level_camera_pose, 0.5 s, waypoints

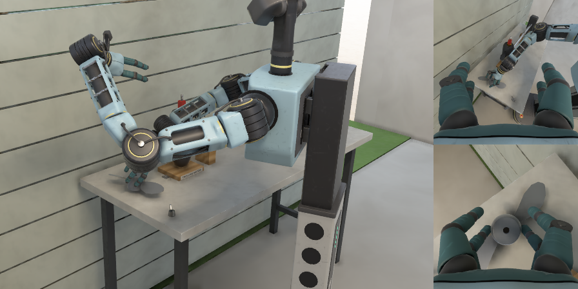R -272 845 1727, -54 83 -11, -21 -1 98, 71, tips 19 -43 131, 19 44 131, -19 35 133, -19 -34 132. L -260 417 1538, 28 48 83, 96 -14 -24, 112, tips 19 66 131, 19 -66 131, -19 -66 131, -19 66 131. Base. Camera 905, 1 38 92, 100 -4 0
R432711682446583489479499598071t500500500i500500500m500500500r500500500 L435604635528548583596486476112t500500500i500500500m500500500r500500500 B500500500

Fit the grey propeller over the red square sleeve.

R439670687449583522540500591071m500484498r500516497 L435604634528548583596486476112
